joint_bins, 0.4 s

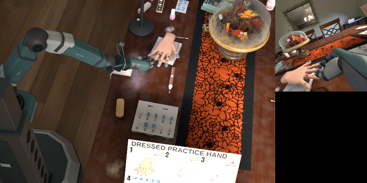R joints 69 28 107 -22 74, 344 -626 107, 78 -42 -46, -48 -88 -3, 2, tips 15 34 124, 16 59 125, 7 44 72. Torso joints 411. Base. Camera -926 -656 1615, 58 4 -81, 10 -99 2

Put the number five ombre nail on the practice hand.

125 144 118 121 121 1 128 128 128 128 128 128 128 128 128 128 128 128 128
